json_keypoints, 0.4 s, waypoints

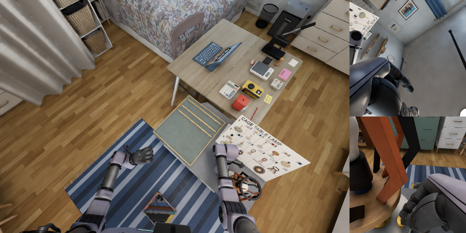R 198 -326 68, -28 -47 -84, -67 72 -18, 0, tips 13 42 124, 21 49 125, 5 43 71, -11 40 63, -27 38 57. L 269 150 398, -9 -15 98, -44 89 10, 14, tips 15 -26 124, 22 -66 126, 5 -43 74, -11 -40 66, -27 -38 59. Base. Head 5 69. Camera 216 5 1006, 36 3 -93, 9 -100 0
{"right": {"points": [231.0, -269.9, 168.3, 204.3, -333.3, 69.5, 190.8, -319.0, 66.0], "thumb": [13.2, 41.7, 124.2], "index": [20.6, 49.2, 125.2], "middle": [5.0, 43.2, 70.8], "ring": [-11.4, 40.3, 63.4], "little": [-27.2, 38.0, 57.4]}, "left": {"points": [279.7, 168.5, 279.9, 262.1, 165.0, 399.7, 276.7, 134.9, 396.3], "thumb": [14.7, -26.4, 124.4], "index": [22.2, -66.5, 126.0], "middle": [5.0, -43.5, 73.9], "ring": [-11.3, -39.9, 65.9], "little": [-27.1, -37.9, 59.1]}, "base": [0.0, 0.0, 0.000], "head": [0.089, 1.199]}

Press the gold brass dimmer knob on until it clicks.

{"right": {"points": [250.0, -243.4, 199.9, 223.2, -306.9, 101.1, 209.7, -292.6, 97.6], "thumb": [17.2, 59.7, 117.3], "index": [19.6, 32.2, 117.2], "middle": [5.0, 43.3, 65.9], "ring": [-11.4, 41.3, 58.1], "little": [-27.2, 38.2, 54.2]}, "left": {"points": [279.9, 168.5, 279.9, 259.0, 171.7, 400.5, 280.2, 128.3, 395.6], "thumb": [14.7, -16.3, 124.4], "index": [23.2, -76.5, 126.0], "middle": [5.0, -43.6, 73.8], "ring": [-11.5, -39.9, 65.5], "little": [-27.3, -37.8, 58.7]}, "base": [-0.2, 0.2, 0.000]}
